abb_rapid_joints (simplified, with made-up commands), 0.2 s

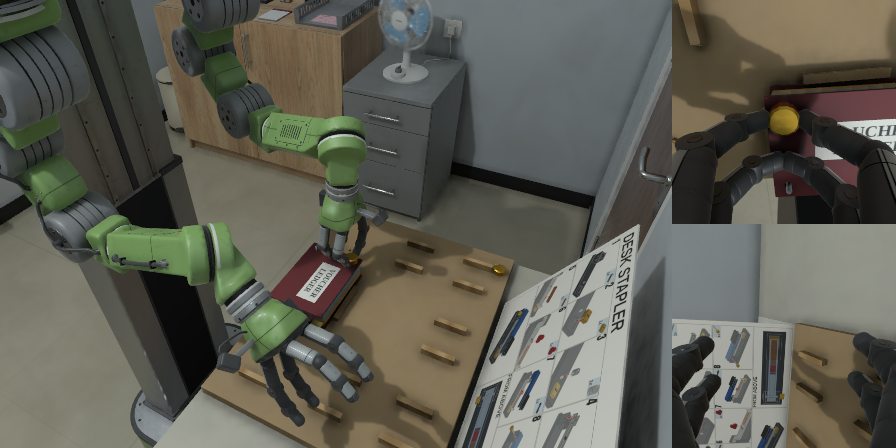R joints 2 -43 59 95 154 66 -20, 549 -241 1018, 81 -14 -57, -59 -10 -81, 114, tips 18 -65 147, 18 65 147, -18 65 147, -18 -65 146. L joints -20 -41 85 63 129 136 -127, 395 82 941, -1 0 -100, -9 -100 0, 18, tips 20 17 146, 18 -17 146, -18 -5 141, -18 5 142. Torso joints 775. Base. Camera 744 -540 1619, -39 66 -64, 87 49 -3
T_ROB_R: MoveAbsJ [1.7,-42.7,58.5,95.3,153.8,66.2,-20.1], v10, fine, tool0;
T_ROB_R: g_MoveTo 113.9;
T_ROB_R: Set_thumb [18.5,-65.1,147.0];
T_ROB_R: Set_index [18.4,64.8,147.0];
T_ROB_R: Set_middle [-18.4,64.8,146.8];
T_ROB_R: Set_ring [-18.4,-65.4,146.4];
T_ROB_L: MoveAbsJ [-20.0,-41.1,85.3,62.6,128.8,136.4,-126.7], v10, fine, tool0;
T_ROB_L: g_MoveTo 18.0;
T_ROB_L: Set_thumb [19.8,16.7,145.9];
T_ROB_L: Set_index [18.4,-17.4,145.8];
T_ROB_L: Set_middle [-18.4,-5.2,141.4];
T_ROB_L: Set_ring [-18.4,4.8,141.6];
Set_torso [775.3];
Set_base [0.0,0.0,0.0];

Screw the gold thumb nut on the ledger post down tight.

T_ROB_R: MoveAbsJ [1.7,-42.7,58.4,95.3,153.9,66.0,-20.0], v10, fine, tool0;
T_ROB_R: Set_thumb [18.5,-65.9,147.0];
T_ROB_R: Set_index [18.4,64.2,146.9];
T_ROB_R: Set_middle [-18.4,65.1,146.7];
T_ROB_R: Set_ring [-18.4,-65.8,146.3];
T_ROB_L: MoveAbsJ [-20.1,-41.6,85.5,62.7,128.8,135.8,-129.1], v10, fine, tool0;
T_ROB_L: g_MoveTo 3.2;
T_ROB_L: Set_thumb [18.3,-8.6,133.5];
T_ROB_L: Set_index [21.4,18.6,124.9];
T_ROB_L: Set_middle [-18.4,16.1,128.1];
T_ROB_L: Set_ring [-18.4,-16.5,128.3];
Set_torso [776.6];
Set_base [0.1,0.1,0.0];
